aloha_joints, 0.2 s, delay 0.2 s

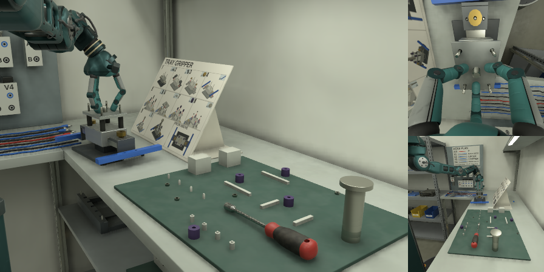R joints -20 72 28 -40 -96 -97, 670 137 144, 0 0 -100, -36 93 0, 39, tips 0 -25 152, 24 14 152, -26 15 152. Torso joints 665. Base. Camera -393 -400 361, 94 21 -26, 22 -98 0
[-0.345, 1.253, 0.485, -0.704, -1.680, -1.695, 0.26, 0.000, -0.025, 0.152, 0.024, 0.014, 0.152, -0.026, 0.015, 0.152, 0.665, 0.000, 0.000, 0.000]

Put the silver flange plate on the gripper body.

[-0.345, 1.245, 0.501, -0.703, -1.686, -1.700, 0.00, 0.000, -0.011, 0.145, 0.005, 0.003, 0.141, -0.005, 0.003, 0.141, 0.665, 0.000, 0.000, 0.000]
